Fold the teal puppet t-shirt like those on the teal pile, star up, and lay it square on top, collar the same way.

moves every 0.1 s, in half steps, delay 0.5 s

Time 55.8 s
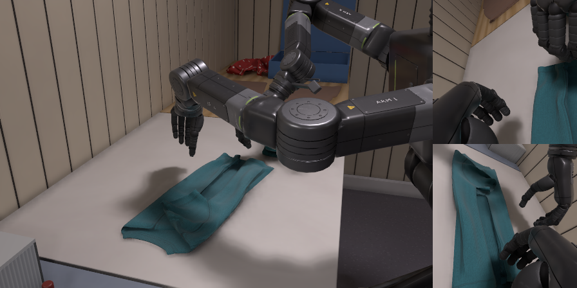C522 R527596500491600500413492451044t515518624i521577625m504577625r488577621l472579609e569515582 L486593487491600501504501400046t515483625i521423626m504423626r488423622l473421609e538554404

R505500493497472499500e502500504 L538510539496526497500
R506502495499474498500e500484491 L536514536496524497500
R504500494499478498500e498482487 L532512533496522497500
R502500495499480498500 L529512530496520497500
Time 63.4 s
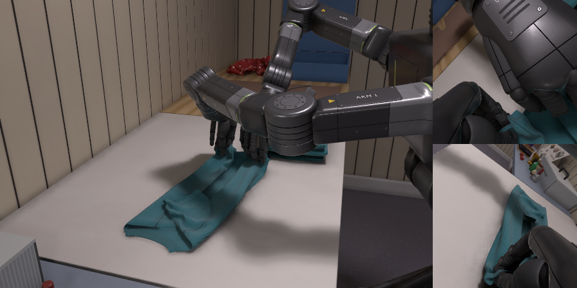C522 R530604495496600491451490414000t515541624i521552626m506553624r487548622l472549609e567521583 L506605509496600493452492413000t516463625i522447626m503450627r488453622l472451609e537558429

R515470521497504499500e534496527 L515468521499496503500
R515472521497506499500e536514536 L515470521498496501500
R515470521498504501500e537522537 L514470522498496501500e501472520
R514474520498504501500e533526535 L514476520498496501500e500470518
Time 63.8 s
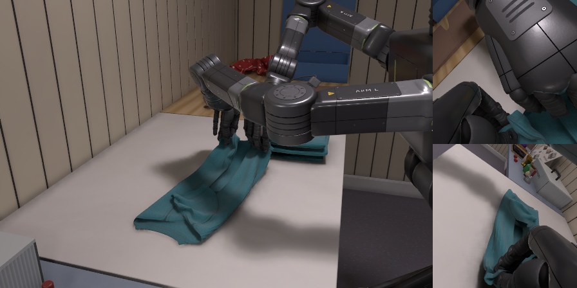C522 R532598500494599490448489415000t515541624i521552626m506553624r487548622l472549609e574518589 L509599514495599491455490411000t516464625i522447626m503450627r488453622l472451609e537555432

R514476518e530518528 L511474517499496503500e502470513
R513480516498502501500 L513478516499496503500e503476514
R511480512498502501500 L512482514e503476514
R508484512 L510484511e502478513
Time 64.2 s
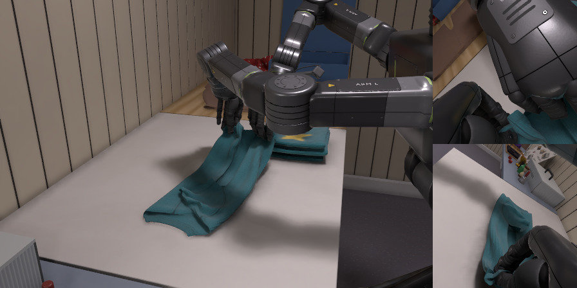C522 R535592505494599489445487417000t515541624i521552626m506553625r487548622l472549609e581517595 L511593519494599489458488410000t516464625i522447626m503450627r488453622l472451609e537551435

R505490506500502500500 L505490504
L503494501
hold
hold
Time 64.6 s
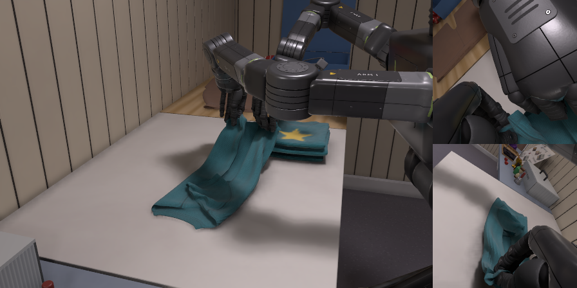C522 R538588509493599487444486418000t515542624i521552626m506553625r487548622l472549609e588520601 L513588523493599488461486409000t516464625i522447626m503450627r488453622l472451609e537545438

L501498497498498501500
hold
R501496493 L499494494500500500500
R497490486 L495490487
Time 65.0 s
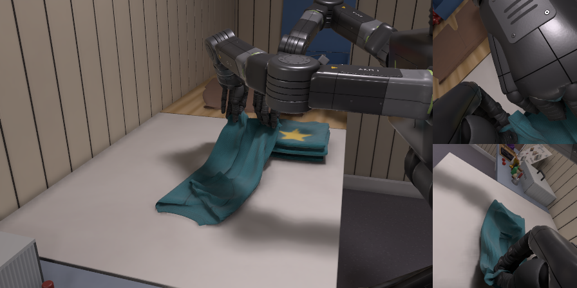C522 R538586511493599487443486419000t515542624i521552626m506553625r487548622l472549609e591520602 L514587524493599488461486409000t516464625i522447626m503450627r488453622l472451609e537542439

R491486478 L491486478
R489484474502500499500 L489484474
R490482471 L488480472502500499500
R490480471 L488480472
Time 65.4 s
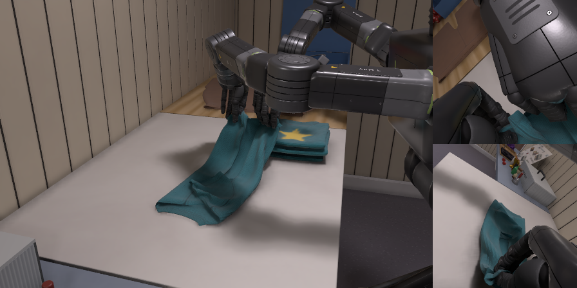C522 R538586511493599487443486419000t515542624i521552626m506553625r487548622l472549609e591520602 L514587524493599487461485409000t516464625i522447626m503450627r488453622l472451609e537542439

R487478471 L486480469
R485480467502502499500 L485478467502500499500
R484478463 L485476465
R483476462504500498500e472472463 L483474462502500499500
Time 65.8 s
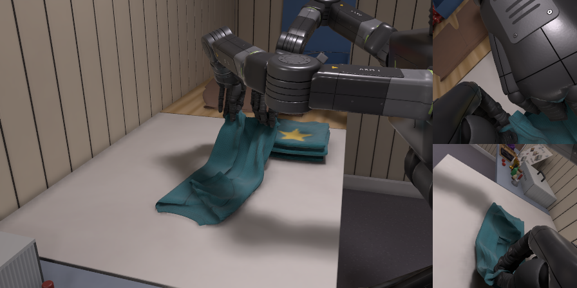C522 R536584507494599488443487419000t515542624i521552626m506553625r487548622l472549609e587518599 L512585520493599488461486409000t516464625i522447626m503450627r488453622l472451609e537541437

R483474462 L480474461504500498500
R482472460504500500500 L479474459
R480476456 L481476458504500498500
R479480455504500498500 L480478456504500498500e500490473
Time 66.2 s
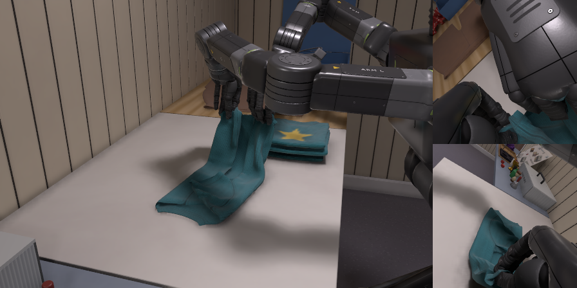C522 R533580501494599489443487419000t515542624i521552626m506553625r487548622l472549609e583515595 L509581514494599489461488409000t516464625i522447626m503450627r488453622l472451609e536540433

R476482454504500498500 L476482452504500498500
R475484450505500497500 L474484448504500498500
R474486448505500497500e467486443 L474486448505500497500
R475490447505500497500e467488440 L474490448505500497500
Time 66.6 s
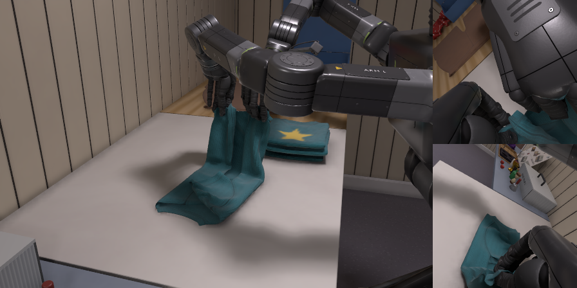C522 R529575493495599491443490419000t515542624i521552626m506553625r487548622l472549609e577509587 L504576507495599491461490409000t516464625i522447626m503450627r488453622l472451609e536539427

R473494447504500498500e468494442 L474494448505500497500
R475502447504500498500 L475502447504500498500
R474508448504500498500 L474510448504500498500
R474512448504502498500 L474514448504500498500
